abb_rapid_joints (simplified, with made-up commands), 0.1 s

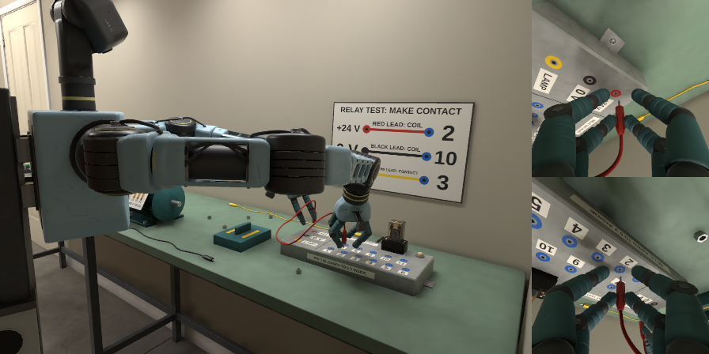R joints 92 44 -101 71 -73 61 55, 623 -226 88, 23 34 -91, -84 54 -1, 24, tips 19 -20 131, 19 20 131, -19 12 132, -19 -11 132. L joints 92 0 -105 47 -89 58 107, 659 -31 91, 38 -17 -91, 54 84 7, 24, tips 19 20 131, 19 -20 131, -19 -11 132, -19 12 132. Torso joints 683. Base. Camera -51 -819 413, 56 81 -19, 82 -57 2
T_ROB_R: MoveAbsJ [91.9,44.3,-100.6,71.0,-72.6,61.0,54.5], v10, fine, tool0;
T_ROB_R: g_MoveTo 24.0;
T_ROB_R: Set_thumb [18.6,-19.7,131.1];
T_ROB_R: Set_index [18.6,20.5,131.0];
T_ROB_R: Set_middle [-18.6,11.7,131.9];
T_ROB_R: Set_ring [-18.6,-11.4,132.2];
T_ROB_L: MoveAbsJ [92.4,-0.5,-104.7,47.1,-88.8,58.2,106.6], v10, fine, tool0;
T_ROB_L: g_MoveTo 23.7;
T_ROB_L: Set_thumb [18.6,20.2,131.1];
T_ROB_L: Set_index [18.6,-19.7,131.1];
T_ROB_L: Set_middle [-18.6,-11.4,131.8];
T_ROB_L: Set_ring [-18.6,11.5,132.1];
Set_torso [683.0];
Set_base [0.0,0.0,0.0];

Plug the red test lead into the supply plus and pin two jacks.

T_ROB_R: MoveAbsJ [91.7,44.7,-100.6,71.3,-72.6,60.8,54.3], v20, fine, tool0;
T_ROB_R: g_MoveTo 24.1;
T_ROB_R: Set_index [18.6,19.8,131.0];
T_ROB_R: Set_middle [-18.6,-3.3,125.7];
T_ROB_R: Set_ring [-18.6,3.5,126.2];
T_ROB_L: MoveAbsJ [92.0,-0.7,-104.5,46.7,-88.6,58.1,106.4], v20, fine, tool0;
T_ROB_L: g_MoveTo 23.4;
T_ROB_L: Set_thumb [18.6,19.8,131.5];
T_ROB_L: Set_index [18.6,-19.7,131.4];
T_ROB_L: Set_middle [-18.6,3.1,126.4];
T_ROB_L: Set_ring [-18.6,-3.9,125.9];
Set_base [0.0,-0.1,0.0];
